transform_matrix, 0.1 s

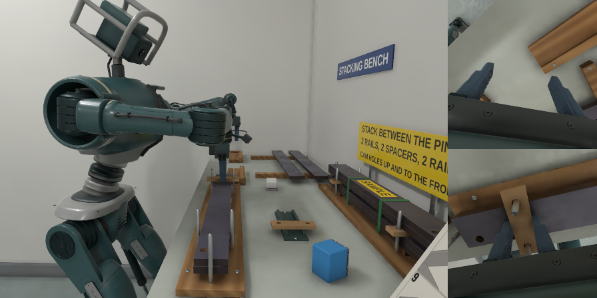R 341 92 79, 1 0 -100, 14 -99 0, 31. L 277 649 132, -1 0 -100, 66 75 -1, 86. Base. Camera 514 -863 335, -17 97 -16, 98 17 -1
right matrix: 0.991 0.135 0.007 0.341 0.135 -0.991 -0.002 0.092 0.006 0.002 -1.000 0.079; gripper: 0.031
left matrix: -0.755 0.656 -0.007 0.277 0.656 0.755 -0.002 0.649 0.004 -0.007 -1.000 0.132; gripper: 0.086
base: 0.000 0.000 0.000

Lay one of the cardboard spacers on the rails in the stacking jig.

right matrix: 0.991 0.135 0.007 0.341 0.135 -0.991 -0.001 0.092 0.007 0.002 -1.000 0.072; gripper: 0.021
